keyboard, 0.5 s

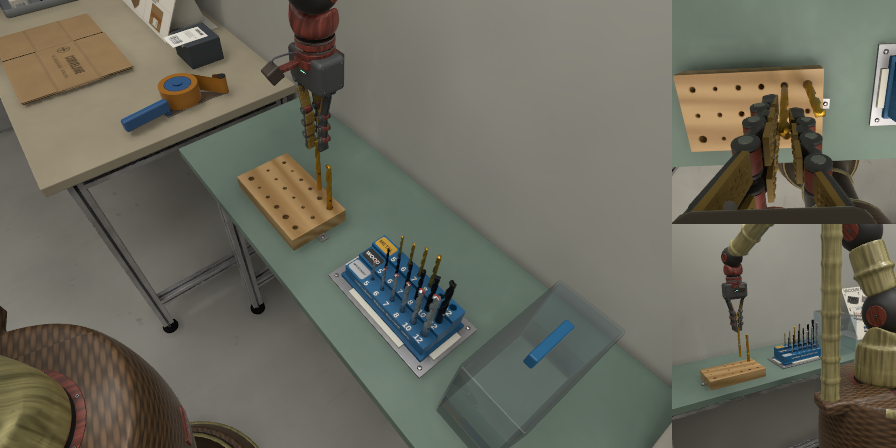R -35 521 638, 0 100 0, 60 0 -80, 8. Camera 1576, -1 77 64, 100 1 0

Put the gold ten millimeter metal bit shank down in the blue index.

> d16 r98 s18 x8
